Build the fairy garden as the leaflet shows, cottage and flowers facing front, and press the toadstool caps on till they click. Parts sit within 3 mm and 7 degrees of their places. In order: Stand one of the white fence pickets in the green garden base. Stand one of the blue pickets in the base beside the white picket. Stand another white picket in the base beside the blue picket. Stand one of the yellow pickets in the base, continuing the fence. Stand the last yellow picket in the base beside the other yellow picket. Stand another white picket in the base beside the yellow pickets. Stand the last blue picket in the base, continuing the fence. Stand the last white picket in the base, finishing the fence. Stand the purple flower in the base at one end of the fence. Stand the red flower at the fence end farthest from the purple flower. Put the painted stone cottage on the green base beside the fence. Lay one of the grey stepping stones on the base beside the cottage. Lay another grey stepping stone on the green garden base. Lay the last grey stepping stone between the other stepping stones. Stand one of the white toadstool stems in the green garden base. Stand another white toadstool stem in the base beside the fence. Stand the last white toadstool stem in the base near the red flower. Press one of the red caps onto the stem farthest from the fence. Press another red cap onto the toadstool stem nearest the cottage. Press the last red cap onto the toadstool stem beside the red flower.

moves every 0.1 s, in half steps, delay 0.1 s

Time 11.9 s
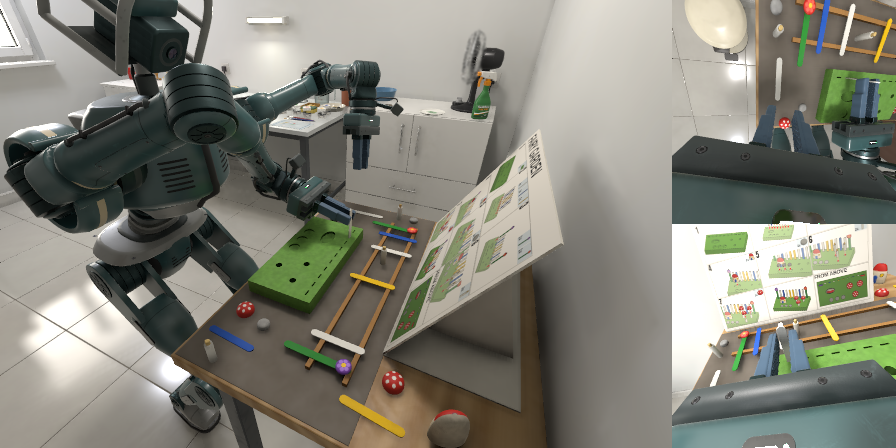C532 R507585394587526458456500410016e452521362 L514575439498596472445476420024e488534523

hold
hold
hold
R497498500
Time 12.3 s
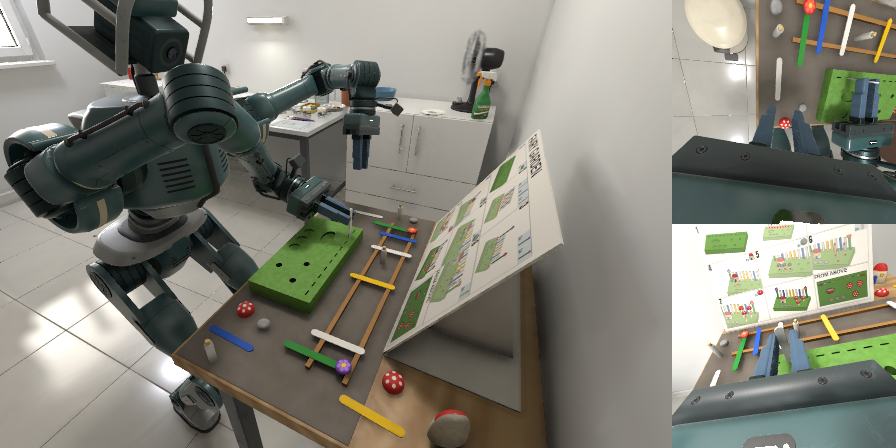C532 R507585394587526458456500410016e452521362 L514575439498596472445476420024e488534523

R495496504
R491490506
R488482504500500503507
R484474488504502508500
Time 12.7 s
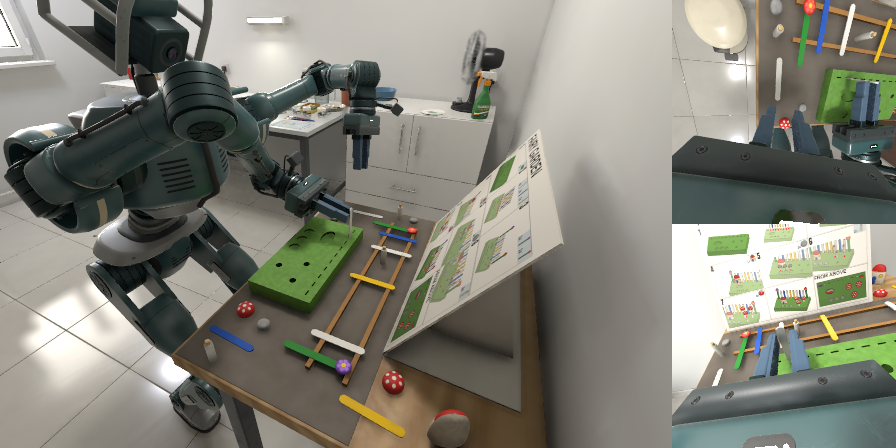C532 R506584395587526458456500410016e452520363 L514575439498596472445476420024e488534523

R476474471510502517500
R465490446518500533500
R452508422524500546500
R441522404531500556500
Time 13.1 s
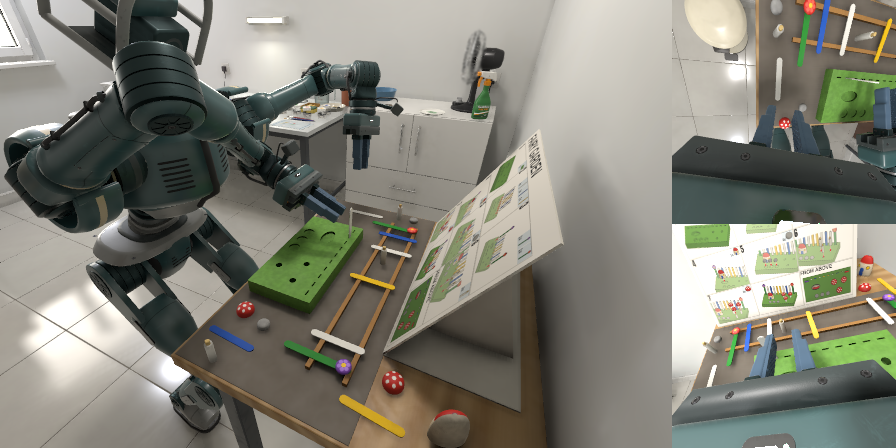C532 R500580386580546461456500410023e447514350 L514575439498596472445476420024e488534523

R434530399535502562500
R431532400535502562500
R434530404533502560500
R432526405532502559500
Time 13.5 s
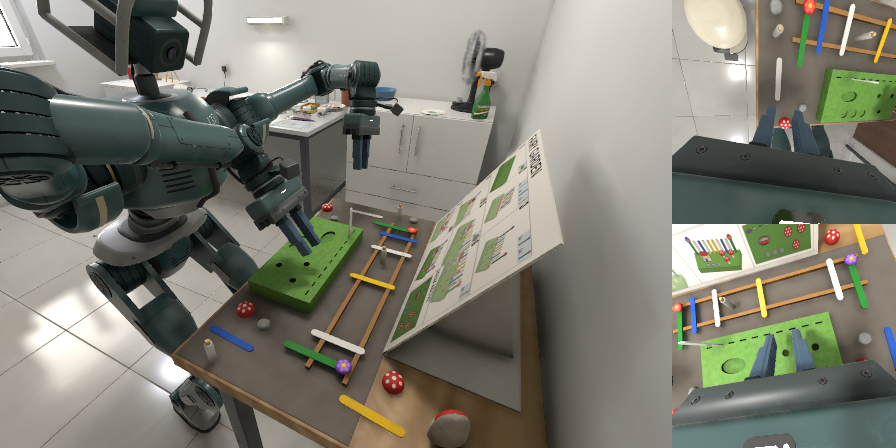C532 R485587364550584476455501411023e427516318 L514575439498596472445476420024e488534523

R431524404532502559500
R429522403530502561500
R431520407529502560500e451540465
R435522415527500556500e467532477
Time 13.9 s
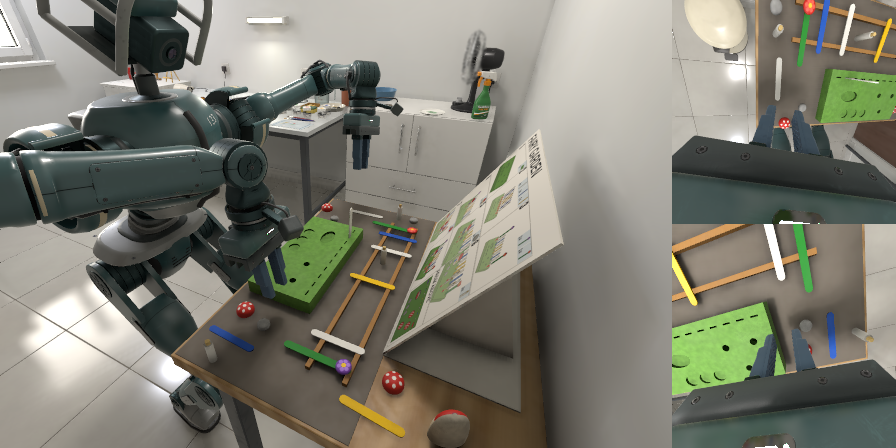C532 R471591344508600498453502412023e409526301 L514575439498596472445476420024e488534523

R445522429522500548500e483528486
R463520452514500532500e496522492
R483516476506500516500e504512498
R494508491
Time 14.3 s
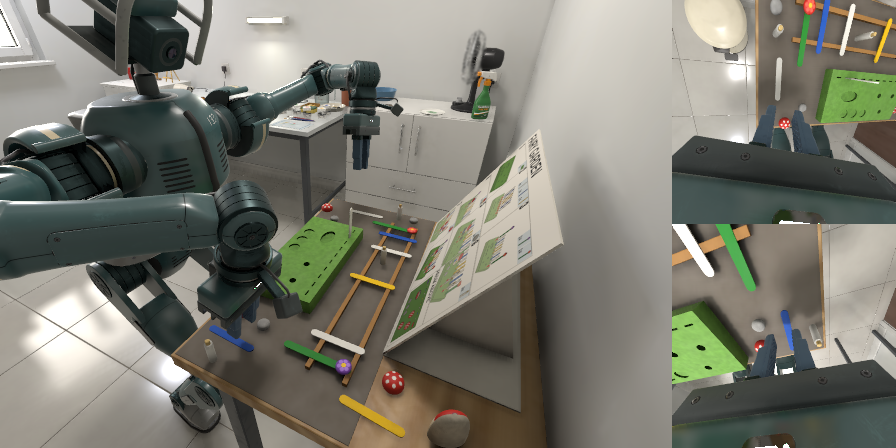C532 R461596331479597512452500412023e403532297 L514575439498596472445476420024e488534523

R498502499499500502500
R500500500
hold
R500502500
R500512500
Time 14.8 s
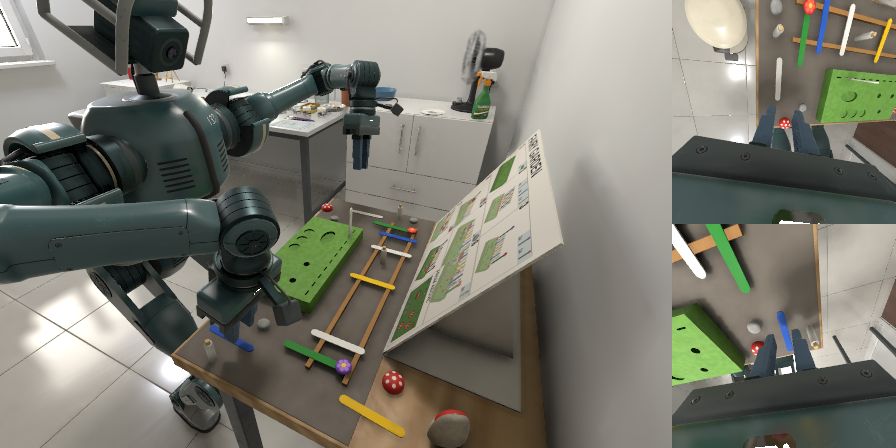C532 R461596330477597512452500412023e404533297 L514575439498596472445476420024e488534523

R500522500
R500534500502502501500
R498538499
R498530499
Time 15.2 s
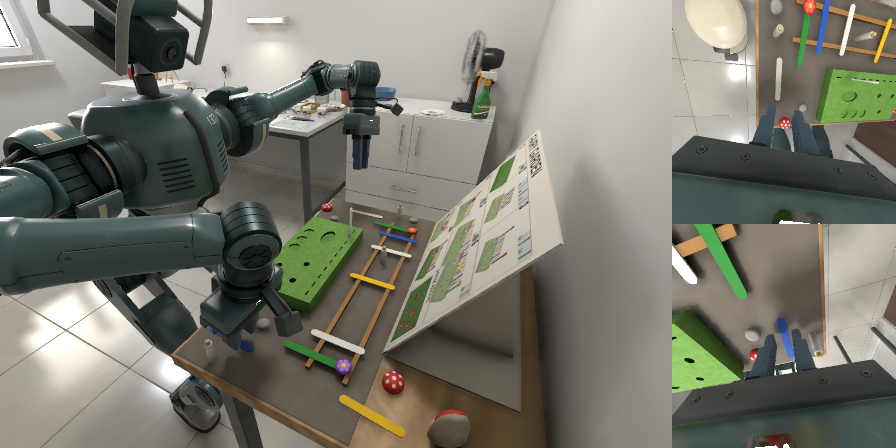C532 R461602330477596513452500412023e404535297 L514575439498596472445476420024e488534523

R500516500
R502508501
hold
hold
R500504500500500500477
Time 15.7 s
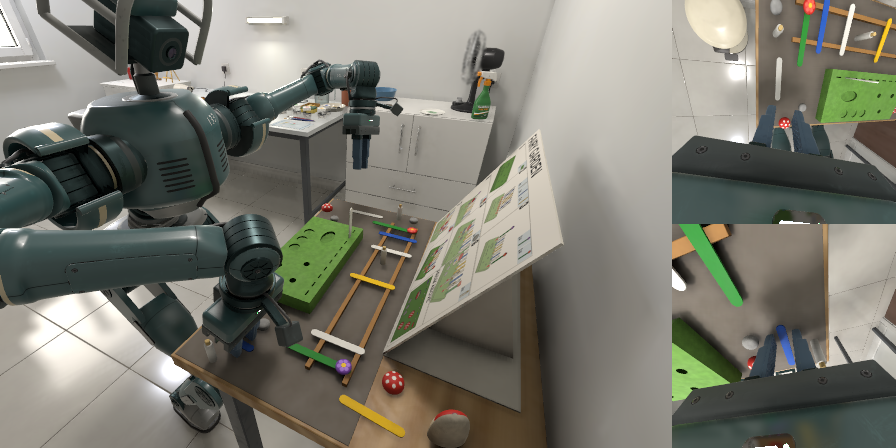C532 R460605330477596513452500413024e405537297 L514575439498596472445476420024e488534523

hold
hold
hold
hold
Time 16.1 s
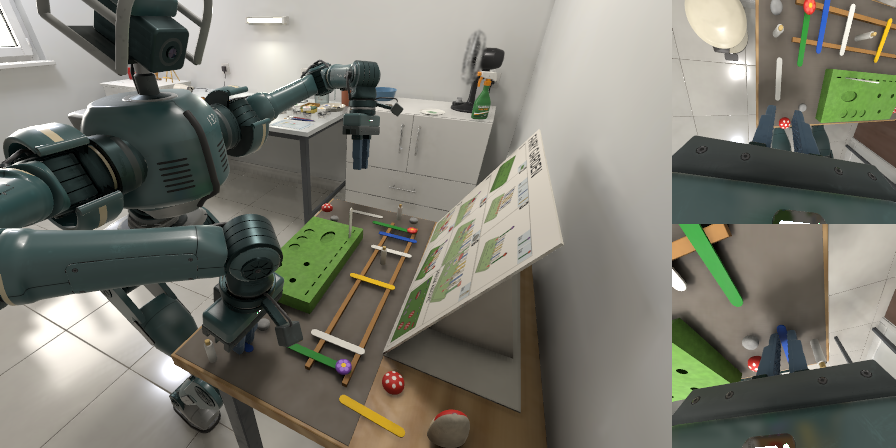C532 R460605330477596512452499413011e405537297 L514575439498596472445476420024e488534523

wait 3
R500494500
R502482501
R504462505498500496500
R511450513495500489500e494472505
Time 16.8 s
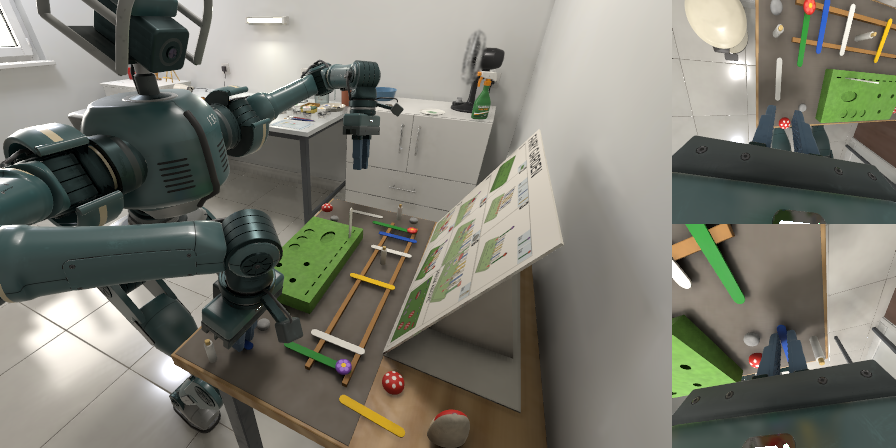C532 R461602330477596512451500413011e405536297 L514575439498596472445476420024e488534523

R527446531489500477500e499466509
R543450550483498466500e505460513
R560452567476498451500
R569454579470498442500
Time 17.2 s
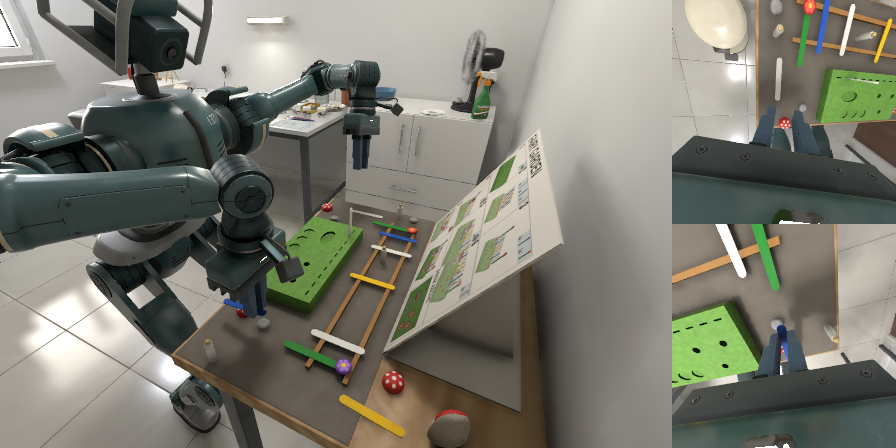C532 R468591338497600502452501412011e404529299 L514575439498596472445476420024e488534523

R570456581468498441500
R569460579470498442500
R573466581468498441500
R572474585467498440500e586452586
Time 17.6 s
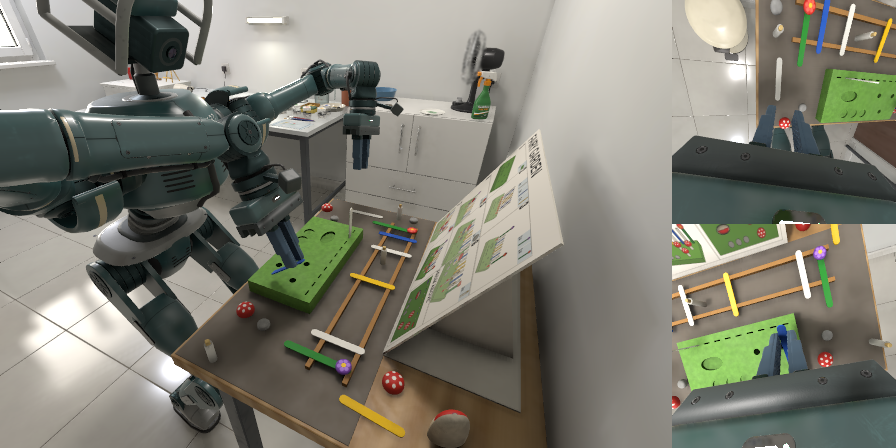C532 R483582356541589480454501411011e414519307 L514575439498596472445476420024e488534523

R572482588466498437500e600462608
R573486591466498434500
R567490589468498438500
R556492584471500445500
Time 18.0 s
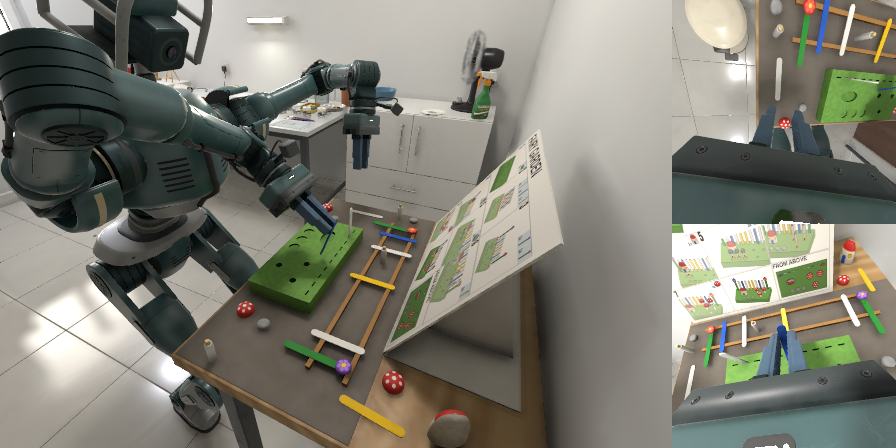C532 R498578376576554463456500410011e434511330 L514575439498596472445476420024e488534523

R534498566477500459500
R514506546487498474500
R500510524
R495508511498500496500
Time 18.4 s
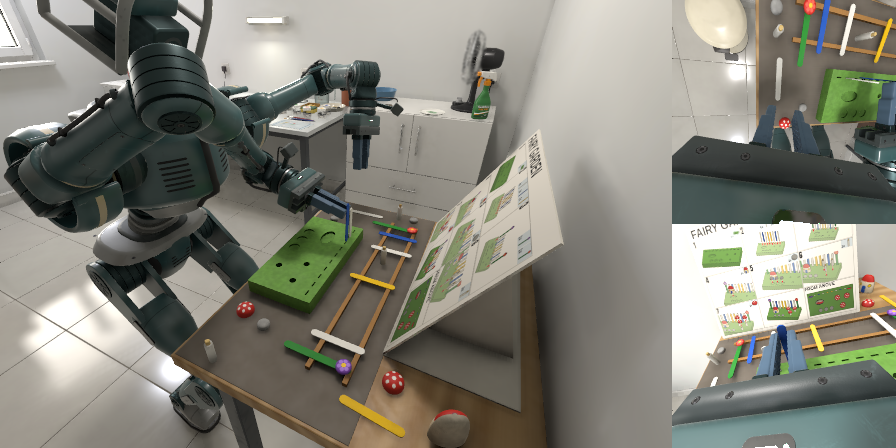C532 R504578389587527458457500410011e448515354 L514575439498596472445476420024e488534523

R497506505
hold
hold
hold
hold
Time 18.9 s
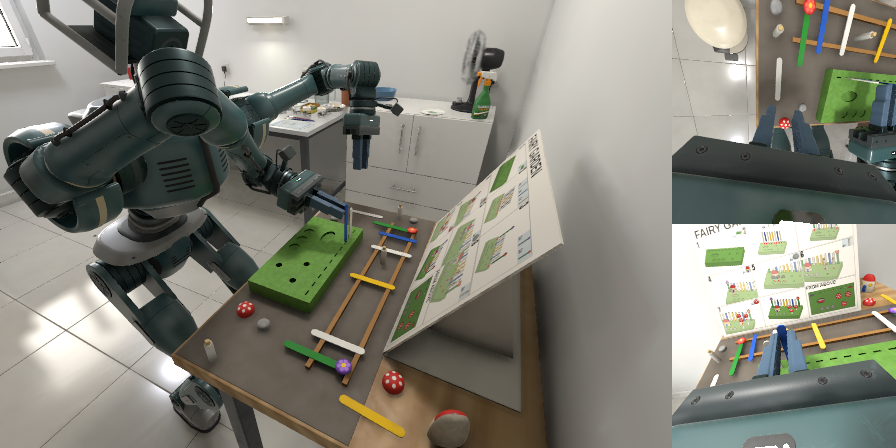C532 R503579390587526458457500410011e449516356 L514575439498596472445476420024e488534523

R498502499
hold
R500502500
R500504500
R500506500
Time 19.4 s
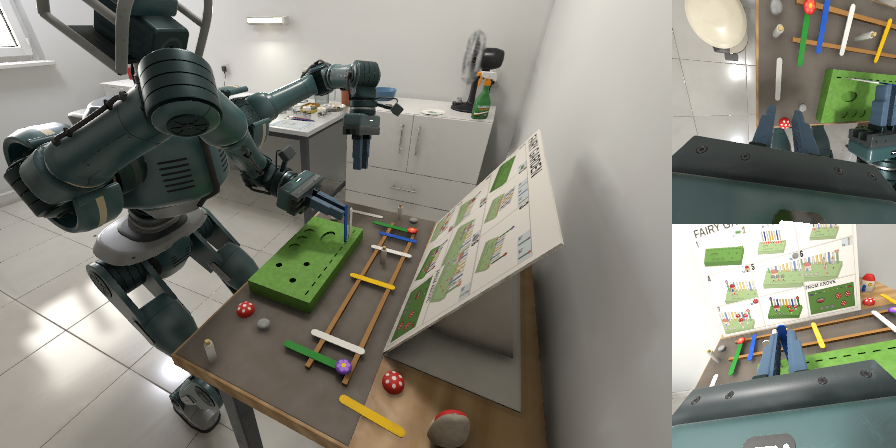C532 R503580390587526458457500410011e449516356 L514575439498596472445476420024e488534523

R500508500
R500510500
R500512500
R500512500
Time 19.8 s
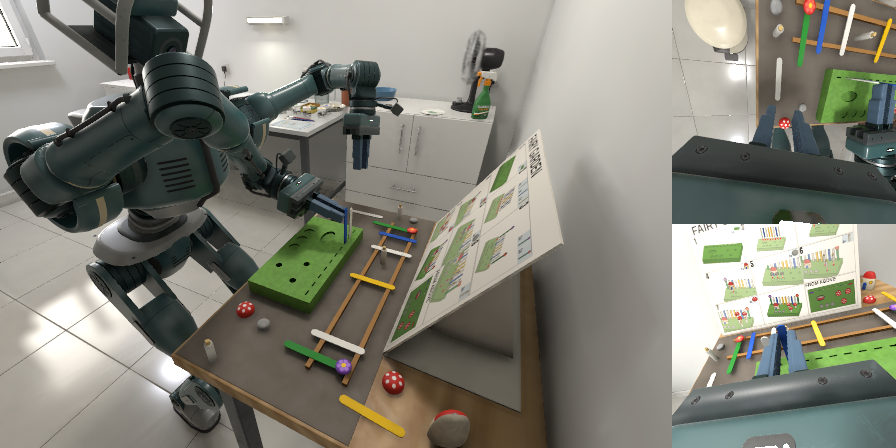C532 R503581390587526458457500410011e450517357 L514575439498596472445476420024e488534523

R500512500
R500512500
R500510500
R500506500
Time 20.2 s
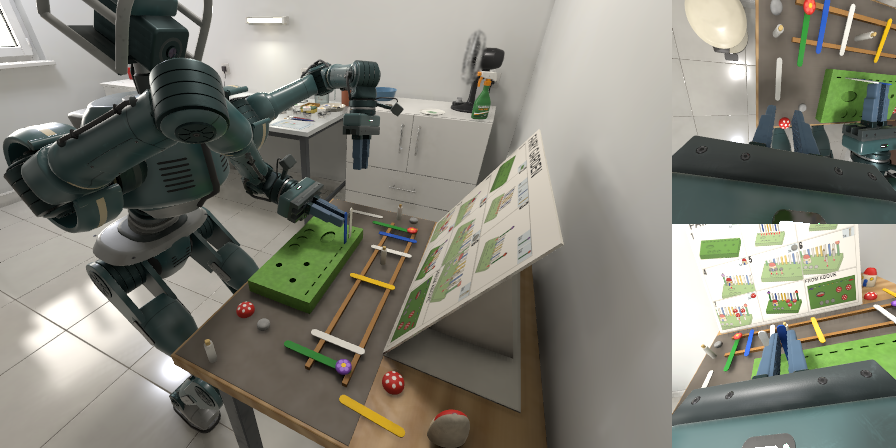C532 R503584390587526458457499410011e451519358 L514575439498596472445476420024e488534523

R500504500500500500510
R500502500500500500505
hold
hold
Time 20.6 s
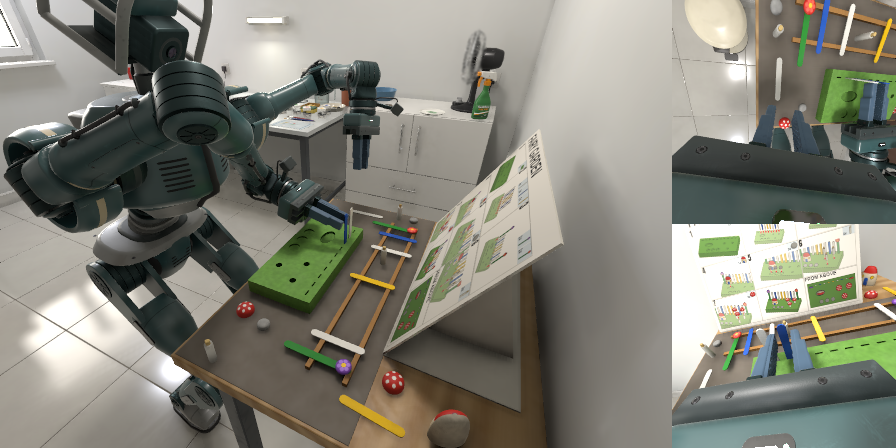C532 R503585390587526458457500410016e451520358 L514575439498596472445476420024e488534523

hold
hold
R497498500
R496496502
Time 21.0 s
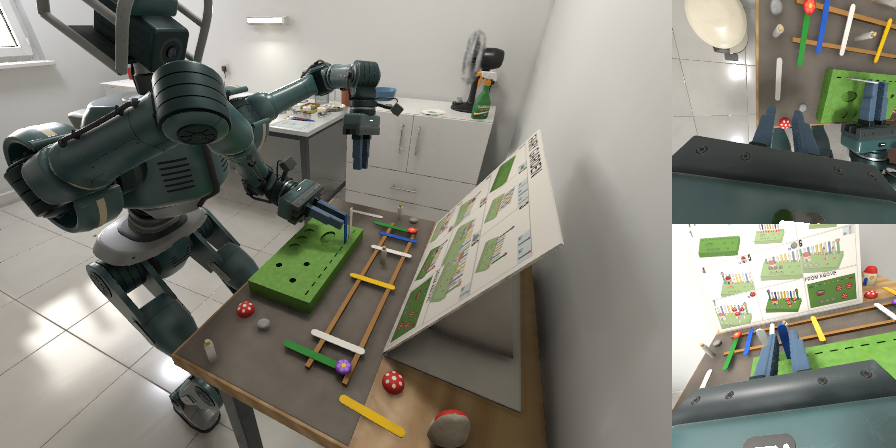C532 R503585390587526458457500410016e451520358 L514575439498596472445476420024e488534523

R492492504
R490484503500500503500
R493472493503502507500
R496466478507502515507
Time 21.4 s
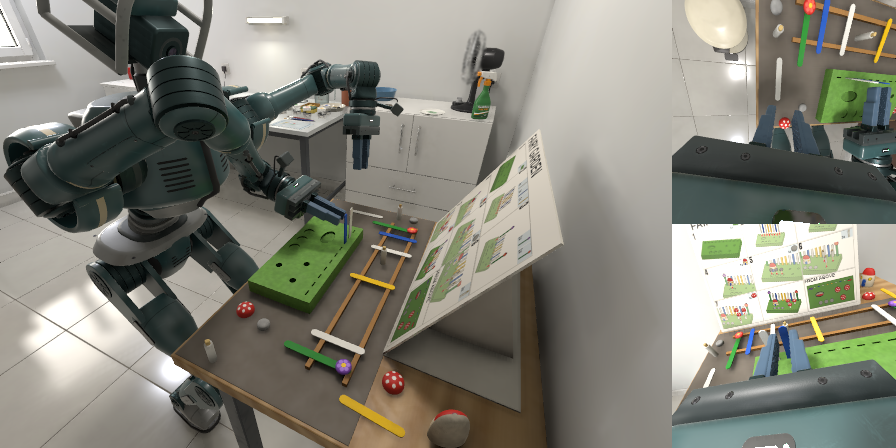C532 R501582390587527458456499410016e451518358 L514575439498596472445476420024e488534523

R502468450517500532500
R506474423524500549500
R507484404529500560500
R507490397532500565500
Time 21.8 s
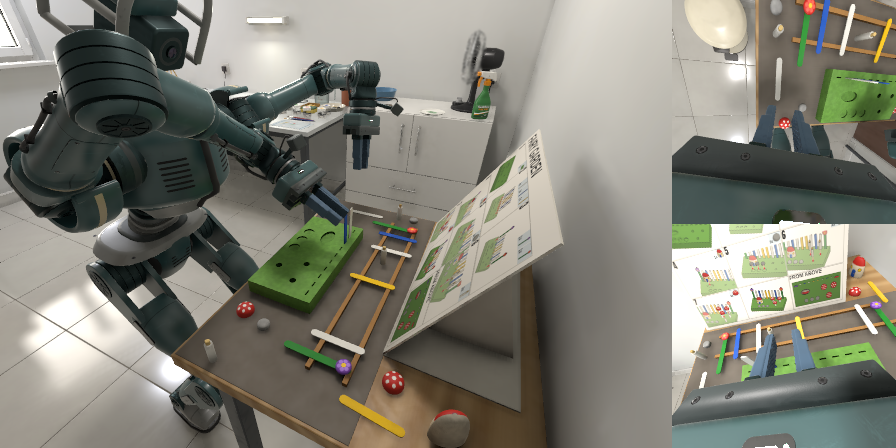C532 R502576377574555462456498410023e441511339 L514575439498596472445476420024e488534523

R505502396537500565500
R501514398537500565500
R500534400534498566500 L500500500
R500548404531498564500
